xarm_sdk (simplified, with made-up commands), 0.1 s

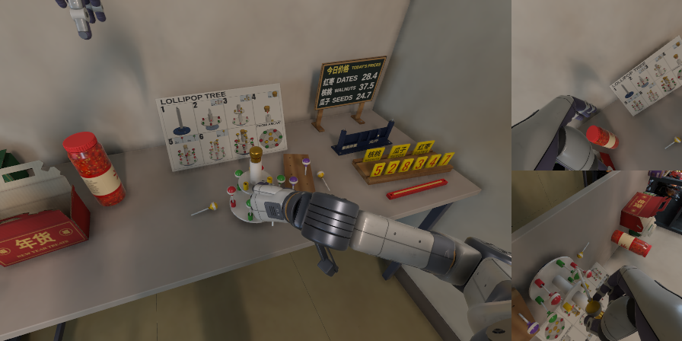R 484 -188 204, 80 -42 -42, 31 90 -31, 13, tips 15 28 124, 15 66 125, 7 45 63, -10 43 56, -22 41 51. L 623 80 547, 0 0 -100, -100 0 0, 96, tips 15 12 123, 21 -106 124, 4 -106 125, -13 -107 122, -28 -104 102. Base. Head -18 42. Camera 129 -26 630, 70 -23 -67, -31 -95 0
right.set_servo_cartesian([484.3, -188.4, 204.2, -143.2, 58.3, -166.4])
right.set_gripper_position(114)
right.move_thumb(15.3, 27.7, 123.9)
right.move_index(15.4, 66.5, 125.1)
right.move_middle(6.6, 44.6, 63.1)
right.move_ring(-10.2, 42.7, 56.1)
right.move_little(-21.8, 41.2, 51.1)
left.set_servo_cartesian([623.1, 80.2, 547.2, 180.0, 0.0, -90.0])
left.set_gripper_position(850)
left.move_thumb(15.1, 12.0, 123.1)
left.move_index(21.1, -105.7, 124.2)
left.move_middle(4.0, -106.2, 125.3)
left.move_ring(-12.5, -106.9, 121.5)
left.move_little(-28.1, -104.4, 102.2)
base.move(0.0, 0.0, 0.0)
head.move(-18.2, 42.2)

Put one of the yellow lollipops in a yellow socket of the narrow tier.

right.set_servo_cartesian([484.8, -175.0, 229.2, -131.1, 62.8, -162.8])
right.set_gripper_position(0)
right.move_thumb(16.0, 35.0, 122.4)
right.move_index(16.2, 59.3, 123.5)
right.move_middle(6.6, 44.6, 63.0)
right.move_ring(-10.6, 42.2, 56.6)
right.move_little(-21.2, 40.8, 51.3)
left.set_servo_cartesian([623.4, 80.0, 547.1, 180.0, 0.0, -90.0])
base.move(-0.2, 0.0, 0.0)
